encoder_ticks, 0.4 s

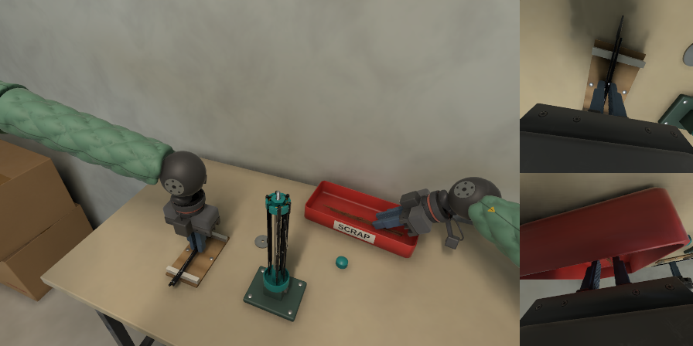R joints 81 36 -89 80 -55 57 116, 900 -60 770, -4 73 -68, -100 -6 0, 22. L joints 112 58 -124 129 90 -71 80, 589 268 768, 0 0 -100, 22 -98 0, 9. Torso joints 488. Camera 295 -122 1322, 65 46 -60, 57 -82 -2
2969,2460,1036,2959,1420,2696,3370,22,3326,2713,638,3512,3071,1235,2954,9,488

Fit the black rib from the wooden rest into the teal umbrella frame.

3007,2476,1044,2994,1420,2710,3403,22,3341,2753,687,3511,3152,1255,2993,0,488
